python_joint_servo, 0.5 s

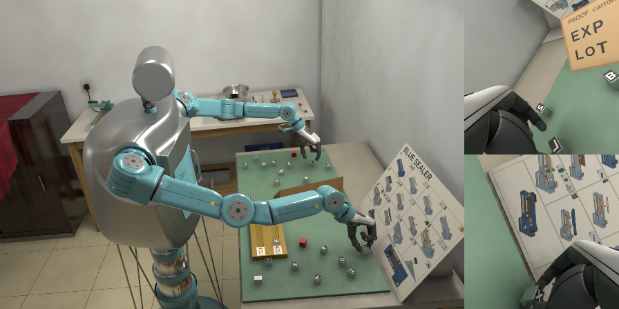R joints 65 -1 -42 36 21 -51 -2, 694 -106 40, 11 -23 -97, 90 43 0, 7, tips 15 31 123, 15 63 125, 6 44 70. L joints 45 58 -40 76 75 -53 -17, 553 429 58, 0 0 -100, -94 34 0, 23, tips 15 -21 124, 16 -73 125, 6 -43 75. Torso joints 355. Base. Camera 498 -1062 912, -17 86 -48, 99 14 -10
right.servo_j([1.135, -0.014, -0.735, 0.632, 0.366, -0.893, -0.028])
right.gripper.move(0.007)
right.move_thumb(0.015, 0.031, 0.123)
right.move_index(0.015, 0.063, 0.125)
right.move_middle(0.006, 0.044, 0.070)
left.servo_j([0.785, 1.011, -0.697, 1.321, 1.317, -0.920, -0.291])
left.gripper.move(0.023)
left.move_thumb(0.015, -0.021, 0.124)
left.move_index(0.016, -0.073, 0.125)
left.move_middle(0.006, -0.043, 0.075)
torso.move(0.355)
base.move(0.000, 0.000, 0.000)

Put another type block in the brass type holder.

right.servo_j([1.014, 0.222, -0.695, 1.135, 0.795, -1.102, -0.578])
right.gripper.move(0.000)
right.move_thumb(0.016, 0.048, 0.118)
right.move_index(0.018, 0.047, 0.119)
right.move_middle(0.007, 0.044, 0.064)
left.servo_j([0.785, 1.010, -0.697, 1.319, 1.317, -0.920, -0.293])
left.move_thumb(0.015, -0.020, 0.125)
left.move_index(0.015, -0.073, 0.126)
